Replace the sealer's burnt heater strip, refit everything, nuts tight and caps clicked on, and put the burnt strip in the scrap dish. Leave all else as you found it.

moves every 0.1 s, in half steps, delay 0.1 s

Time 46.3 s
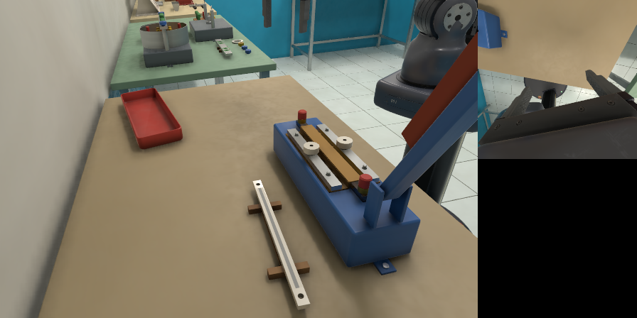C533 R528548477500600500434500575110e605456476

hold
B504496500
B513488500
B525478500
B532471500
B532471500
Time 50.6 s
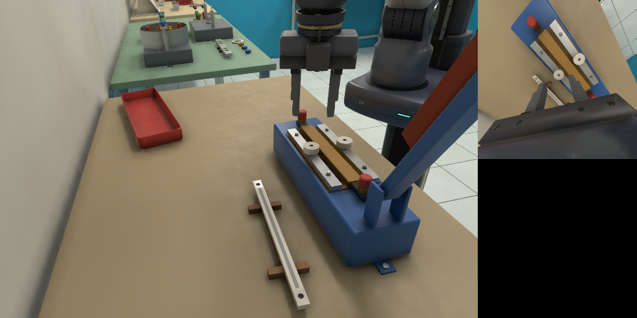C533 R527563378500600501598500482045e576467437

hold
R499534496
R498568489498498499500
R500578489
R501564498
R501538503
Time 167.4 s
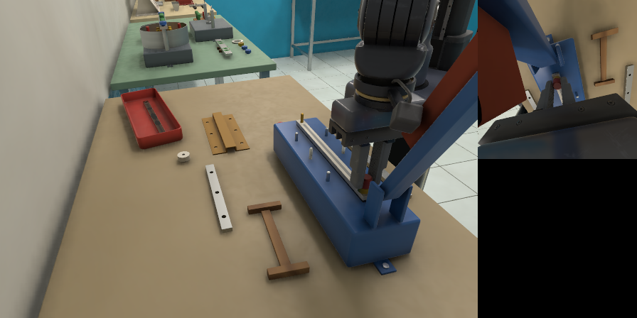C533 R542578348500600500402500478017e577482416

hold
hold
hold
R499490502
R499470502
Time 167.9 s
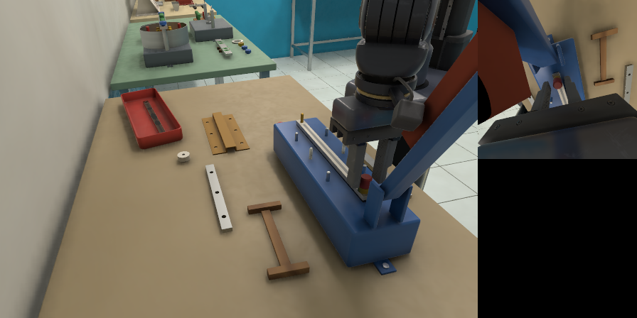C533 R542577348500600500402500478030e577482417

R492466535
R478482592
R469494623
R471498615
R476498604
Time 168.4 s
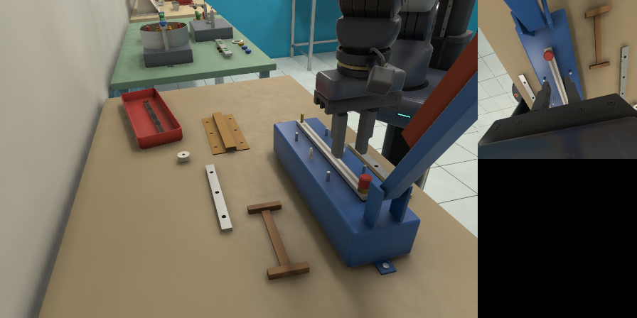C533 R536572370500600500402500478030e577470431

R477498600
R476498602
R475498599
R476500598
R477500600
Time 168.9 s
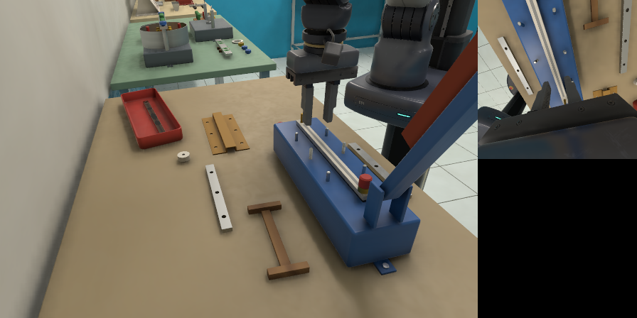C533 R531572395500600500402500478030e578463446

R477498600
R475498599
R476504598
R476510598
R478528590
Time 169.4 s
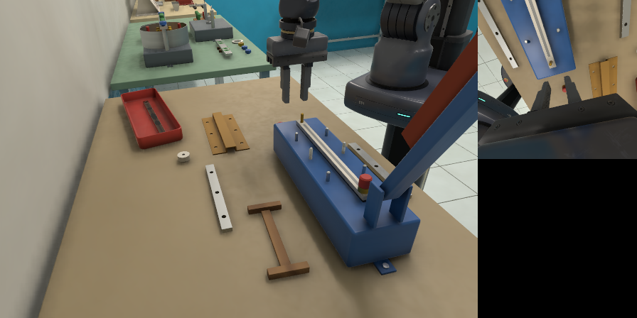C533 R525573422500600500402500478030e578459458

R481552576
R486568552
R492570527
R499552510
R501524503
